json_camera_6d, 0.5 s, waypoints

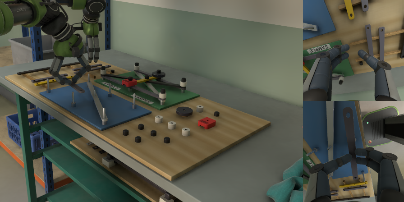R -248 -54 1031, -2 93 36, -83 18 -53, 6, tips 0 -12 129, 12 12 131, -12 12 131. L -234 -170 1304, -3 93 36, -39 -35 85, 21, tips 0 19 145, 12 -18 147, -12 -18 147. Base. Camera 429, 4 -93 -37
{"right": {"position": [-0.248, -0.054, 1.031], "rotation": [0.557, 0.312, -0.769, -0.830, 0.183, -0.527], "gripper": 0.006, "thumb": [0.000, -0.012, 0.129], "index": [0.012, 0.012, 0.131], "middle": [-0.012, 0.012, 0.131]}, "left": {"position": [-0.234, -0.170, 1.304], "rotation": [-0.920, 0.113, -0.376, -0.391, -0.345, 0.853], "gripper": 0.021, "thumb": [0.000, 0.019, 0.145], "index": [0.012, -0.018, 0.147], "middle": [-0.012, -0.018, 0.147]}, "base": [0.000, 0.000, 0.000]}

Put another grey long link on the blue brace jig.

{"right": {"position": [-0.293, -0.060, 1.067], "rotation": [0.695, 0.290, -0.658, -0.718, 0.235, -0.655], "gripper": 0.000, "thumb": [0.000, 0.002, 0.119], "index": [0.012, 0.000, 0.124], "middle": [-0.012, 0.000, 0.124]}, "left": {"position": [-0.249, -0.168, 1.373], "rotation": [-0.726, 0.232, -0.647, -0.687, -0.295, 0.664], "gripper": 0.020, "thumb": [0.000, 0.019, 0.145], "index": [0.012, -0.018, 0.147], "middle": [-0.012, -0.018, 0.147]}, "base": [0.000, 0.000, 0.000]}
